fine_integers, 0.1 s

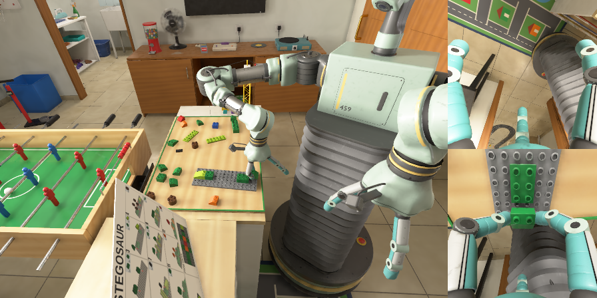R 321 -245 60, 1 -1 -100, -100 0 -1, 92, tips 0 -24 146, 21 13 146, -98 56 127. L 530 137 305, 0 0 -100, 0 -100 0, 142, tips 0 82 147, 71 -41 147, -71 -41 147. Base. Camera 894 92 708, -59 -51 -62, -62 78 -5
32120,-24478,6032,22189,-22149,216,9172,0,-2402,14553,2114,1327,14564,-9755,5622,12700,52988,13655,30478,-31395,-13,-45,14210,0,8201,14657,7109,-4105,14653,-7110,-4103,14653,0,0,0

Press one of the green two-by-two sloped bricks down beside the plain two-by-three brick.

32126,-24478,4948,22180,-22096,476,7683,0,-1760,14333,1557,506,14222,-9778,5640,12673,53000,13677,30473,-31396,-16,-43,14210,0,8202,14656,7109,-4105,14653,-7110,-4103,14653,0,-20,-2
